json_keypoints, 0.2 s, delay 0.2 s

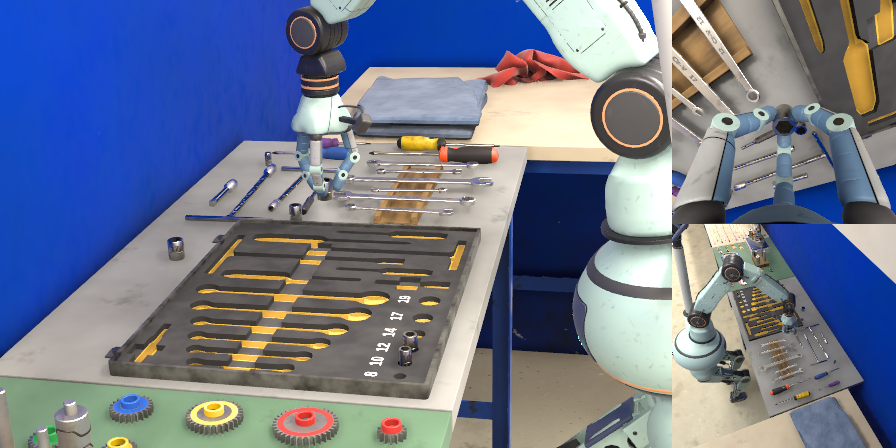R 450 -157 866, 0 0 -100, 87 50 0, 22, tips 0 -18 147, 16 9 147, -17 10 146. Base. Camera 20 1507 1423, 23 -91 -34, -97 -23 -5
{"arm": {"points": [449.4, -156.5, 985.7, 431.8, -167.0, 865.7, 467.9, -146.4, 865.8], "thumb": [0.0, -18.2, 146.6], "index": [16.3, 9.1, 146.6], "middle": [-16.6, 9.9, 146.4]}, "base": [0.0, 0.0, 0.000]}

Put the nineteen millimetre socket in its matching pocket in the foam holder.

{"arm": {"points": [388.2, -65.6, 1005.8, 376.6, -72.3, 885.8, 399.9, -59.0, 885.8], "thumb": [0.0, -6.6, 141.3], "index": [2.8, 1.6, 139.2], "middle": [-3.6, 2.1, 139.2]}, "base": [-0.2, -0.1, 0.000]}
